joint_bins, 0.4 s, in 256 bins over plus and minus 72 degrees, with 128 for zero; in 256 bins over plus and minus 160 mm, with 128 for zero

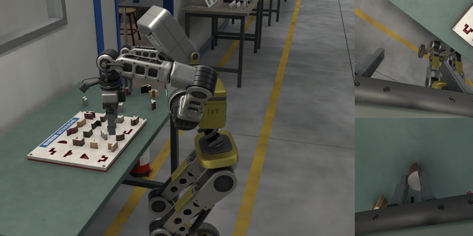R joints 106 102 -100 99 88 -96 -50, 295 -553 47, 0 0 -100, 73 -69 0, 22. L joints 12 133 7 102 136 -99 14, 303 385 294, 0 0 -100, 0 -100 0, 110. Torso joints 286. Base. Camera 185 1669 907, -6 -90 -42, -100 7 -1

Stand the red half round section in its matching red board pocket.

131 126 138 126 130 115 128 0 128 128 128 128 128 128 128 255 128 128 128 128
